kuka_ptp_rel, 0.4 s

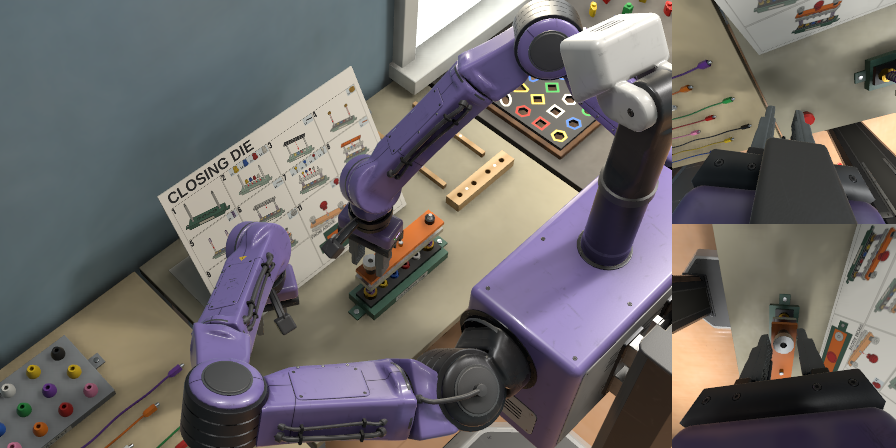R joints 133 -15 43 97 -19 -50 155, 399 66 133, 0 0 -100, 97 25 0, 36. L joints 127 59 39 120 -61 -78 44, 428 264 132, 0 0 -100, -50 -87 0, 26. Torso joints 700. Base. Camera -234 703 1496, 43 -39 -81, -69 -72 -2

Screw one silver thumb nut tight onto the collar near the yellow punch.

R: PTP_REL {A1 -8.72, A2 7.86, A3 7.42, A4 0.29, A5 -14.48, A6 -8.16, A7 -37.60}
L: PTP_REL {A1 0.08, A2 0.20, A3 -0.07, A4 0.14, A5 -0.12, A6 -0.01, A7 0.00}
